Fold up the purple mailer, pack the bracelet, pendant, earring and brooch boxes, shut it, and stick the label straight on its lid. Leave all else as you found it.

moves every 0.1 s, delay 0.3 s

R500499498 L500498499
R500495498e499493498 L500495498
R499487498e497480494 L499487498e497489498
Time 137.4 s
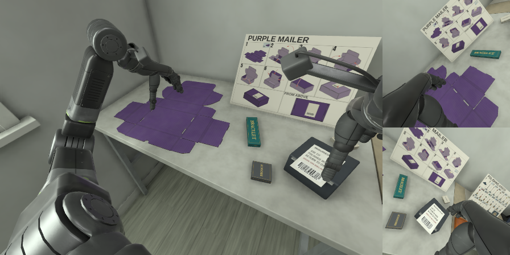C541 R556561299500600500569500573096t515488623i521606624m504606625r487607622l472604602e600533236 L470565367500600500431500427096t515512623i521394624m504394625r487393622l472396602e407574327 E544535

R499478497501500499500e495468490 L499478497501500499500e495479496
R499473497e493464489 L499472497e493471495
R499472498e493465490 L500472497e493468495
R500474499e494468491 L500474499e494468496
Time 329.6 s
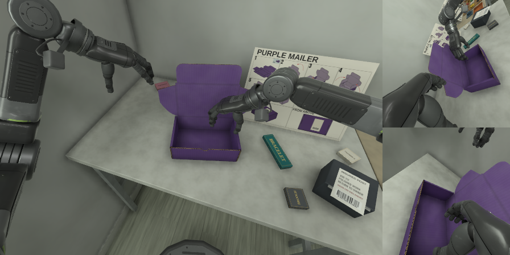C548 R531603348498600502407497538068t515505625i521588625m504588625r488589622l473591609e613556288 L452562357499597524406507466096t515511623i521395625m504395625r487395622l472398604e398573301 E503544

R556503493499482499500e513501483 L513484549503493501500
R556502493500482499500e510501486 L518488548503494501500
R555502492500482499500e507501490 L519491546503495500500
R553502492499483499500e504500494 L518492543503495500500
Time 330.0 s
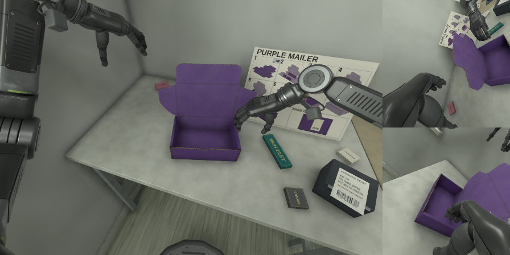C548 R555604345498600501401498512068t515505625i521588625m504588625r488589622l473591609e620557279 L451551376495596528412509454096t515511623i521395625m504395625r487395622l472398604e406562308 E503544

R543506494499486499500e501501498 L514494534503496500500
R531511495500490498500 L510495524503497501500
R517518496500494498500 L505498513
R506519498
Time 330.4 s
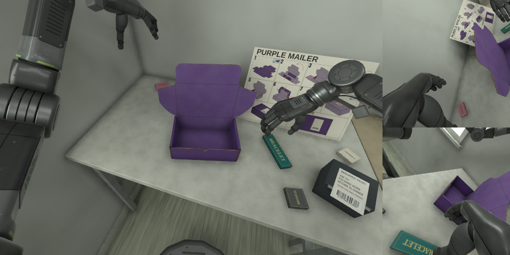C548 R576606342498600500401498489068t515505625i521588625m504588625r488589622l473591609e622558275 L458548393493595529415510448096t515511623i521395625m504395625r487395622l472398604e418552314 E503544

R499513499
hold
hold
hold
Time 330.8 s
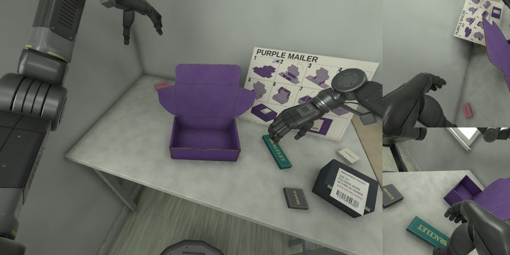C548 R581613342500600500401500484068t515505625i521588625m504588625r488589622l473591609e622560275 L459547397492595531416510447096t515511623i521395625m504395625r487395622l472398604e421550314 E503544

L499499499
hold
hold
R498499500
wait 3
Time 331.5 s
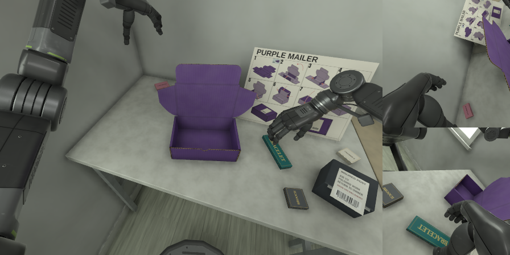C548 R580613342500600500401500484068t515505625i521588625m504588625r488589622l473591609e622560275 L459548397492595531416510447096t515511623i521395625m504395625r487395622l472398604e421550314 E503544

R499507499t500504500i500496500m500496500r500496500l500496501
R499515499t500508500m500498500
R499520499t500501500i500498500r500499500l500498500
R499520499t500504500i500497500m500498500r500499500l500499500
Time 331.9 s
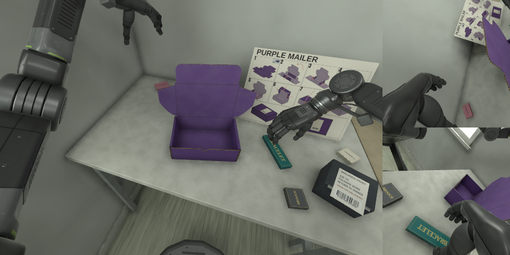C548 R580614342500600500401500484066t515506625i521587625m504587625r488588622l473589609e621561275 L459547397492595531416510447096t515511623i521395625m504395625r487395622l472398604e421550314 E503544

R499518499t500499500i500499500m500499500
R499514499m500499500
R499513499i500501500
R499513499
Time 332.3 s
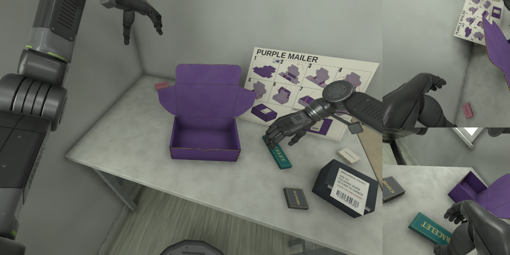C548 R580623342500600500401500484058t515511625i521583625m504585625r488585622l473587609e621564276 L459548397492595531416510447096t515511623i521395625m504395625r487395622l472398604e421550314 E503544

R499513499e498503502
R499512499e498502503
R499506499
R499502499
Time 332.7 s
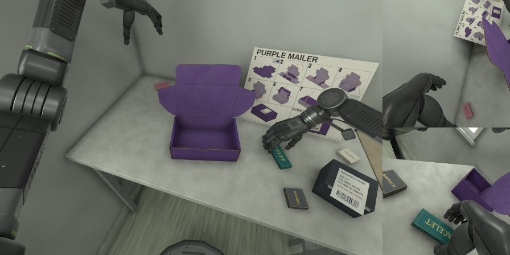C548 R580629342500600500401500484059t515510625i521584625m504585625r488585622l473587609e620566276 L459547397492595531416510447096t515511623i521395625m504395625r487395622l472398604e421550314 E503544

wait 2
Rt500504500i500495500m500495500r500495500l500496500
hold
Ri500495500m500495500r500495500l500497500
Rt500504500i500495500m500495500r500495500l500497500
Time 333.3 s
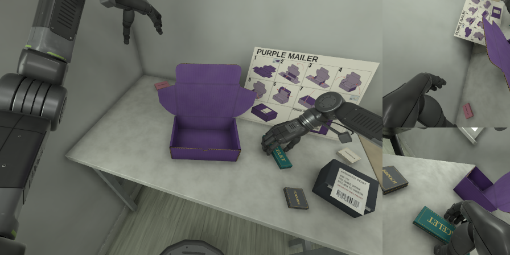C548 R580631342500600500401500484059t515510625i521584625m504584625r488585622l473586609e620567276 L459547397492595531416510447096t515511623i521395625m504395625r487395622l472398604e421550314 E503544

Rt500504500i500495500m500495500r500495500l500496500
Rt500504500i500495500m500495500r500495500
Rt500505500i500495500m500495500r500495500l500497500
Ri500495500m500495500r499495500l500496500
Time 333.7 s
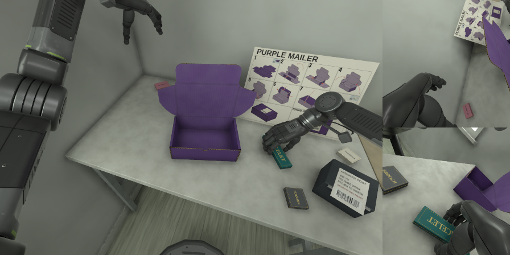C548 R580631342500600500401500484049t515513625i521577625m504577625r488578622l473581610e620567276 L459547397492595531416510447096t515511623i521395625m504395625r487395622l472398604e421550314 E503544

Rt500505500i500495500m500495500r499495500
Rt500501500i500495500m500495500r500495500l500496500
Rt500502500i500499500m499500500r500495500l500496500
Rt500511498i500496499m500499499r500498499l500493500
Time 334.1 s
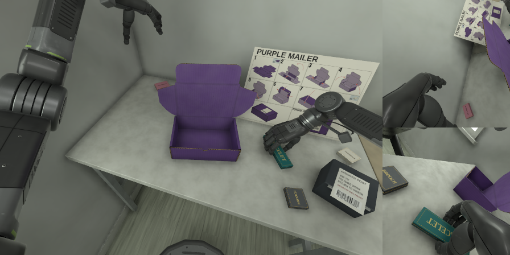C548 R580630342500600500401500484040t515516625i521572626m504572625r487572622l473576610e620567276 L459547397492595531416510447096t515511623i521395625m504395625r487395622l472398604e421550314 E503544

Rt501519496i500493498m500497498r500498499
Rt501524495i500490498m500495499r501497499
R500494499t501521495i499489497m500495498r501497499
R500485499t500521495i499488497m500493498l500498500
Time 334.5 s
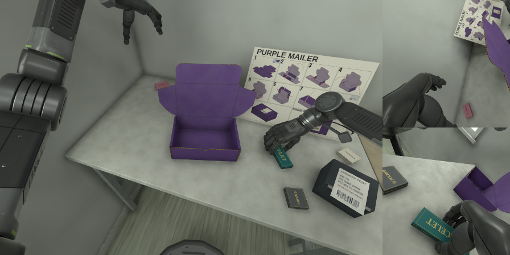C548 R580630342500600500401500484038t515517625i521570625m504570625r487569622l473570610e620567276 L459547397492595531416510447096t515511623i521395625m504395625r487395622l472398604e421550314 E503544

R499475500
R499469499
R498462499
R496453499500502500500
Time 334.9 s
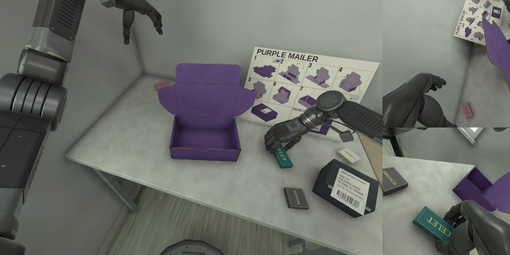C548 R580627342500600500401500484036t516519624i521570625m504570625r488569622l473567610e620565276 L459547397492595531416510447096t515511623i521395625m504395625r487395622l472398604e421550314 E503544

R490455500500507500500e504483498
R482469501500513501500e504487496
R475483502500517501500
R471491502501519501500
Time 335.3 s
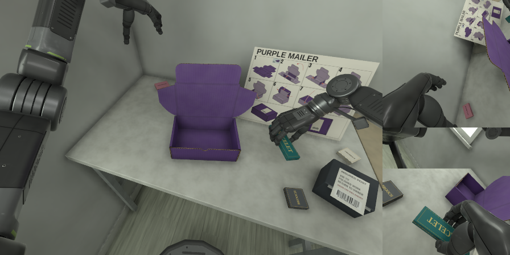C548 R579611342500600501401500486036t516519624i521570625m504570625r488569621l473566610e622559274 L459547397492595531416510447096t515511623i521395625m504395625r487395622l472398604e421550314 E503544

R472496502501520501500
R472497502501520502500
R472497502501520502500
R471496502501520501500t499521495i500488497
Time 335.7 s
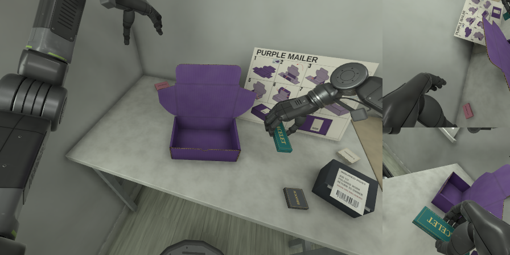C548 R569605343499600501401499511036t516519624i521570625m504570625r488569621l473566610e624558272 L459548397492595531416510447096t515511623i521395625m504395625r487395622l472398604e421550314 E503544

R472496502501519501500
R472496502502519501500e499493503
R472497501501520501500
R471496502501520501500
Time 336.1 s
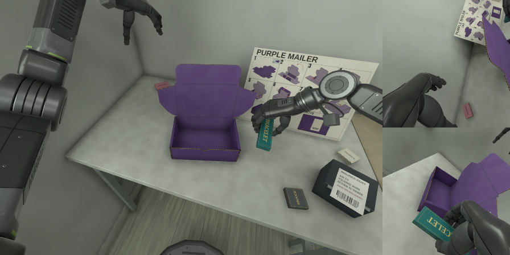C548 R558604345498600503408497539036t516519624i521570625m504570625r488569621l473566610e624557272 L459548397492595531416510447096t515511623i521395625m504395625r487395622l472398604e421550314 E503544

R472497502501520501500
R472496502501520501500
R472496501501520501500
R472496502502520502500
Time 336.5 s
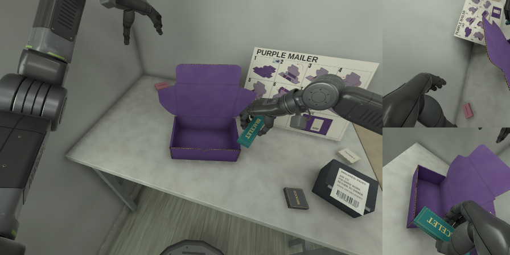C548 R546603346498600505422495563036t515519624i521570625m504570625r488569621l473566610e622554276 L459547397492595531416510447096t515511623i521395625m504395625r487395622l472398604e421550314 E503544

R472497502501520502500
R472497502501520501500
R472497502501520501500
R472497502501520501500e472500527
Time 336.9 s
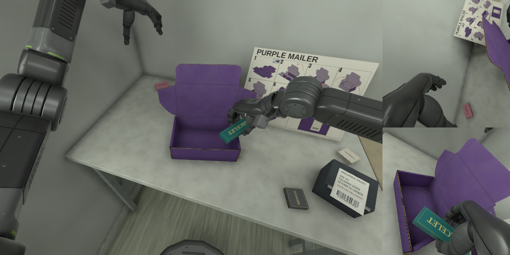C548 R535602347498600507443493582036t515519624i521570625m504570625r488569621l473566610e616555283 L459548397492595531416510447096t515511623i521395625m504395625r487395622l472398604e421550314 E503544

R472497502501520501500
R472496502501519501500t498521495
R473497502501519501500
R475497501501518500500
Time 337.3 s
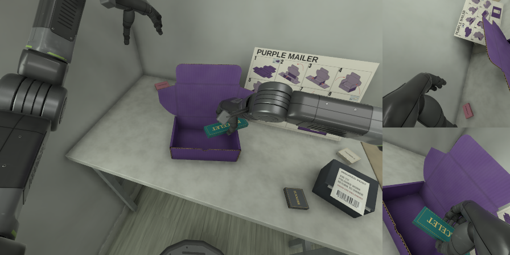C548 R523601348498600508469491595036t515519624i521570625m504570625r488569621l473566610e605555294 L459547397492595531416510447096t515511623i521395625m504395625r487395622l472398604e421550314 E503544

R478497501501516500500
R483497500501512500500
R489498500501508501500
hold
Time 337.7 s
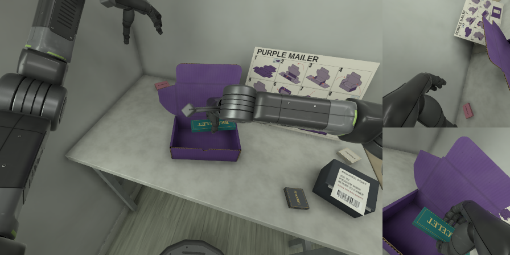C548 R513600349500600510495490599036t514519624i521570625m504570625r488570622l473566610e590556303 L459547397492595531416510447096t515511623i521395625m504395625r487395622l472398604e421550314 E503544

R500499499500501500500
Rt500521496r500497499
hold
hold
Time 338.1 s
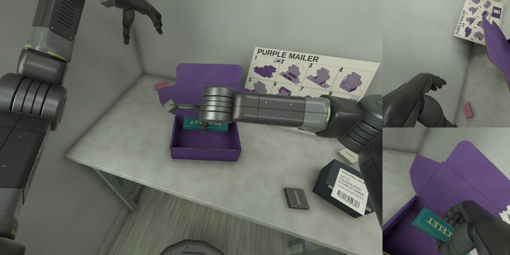C548 R509600350500599511505489599036t514519624i521570625m504570625r488570622l473566610e586556305 L459547397492595531416510447096t515511623i521395625m504395625r487395622l472398604e421550314 E503544

hold
R501499499
R502499500
hold
R501499499
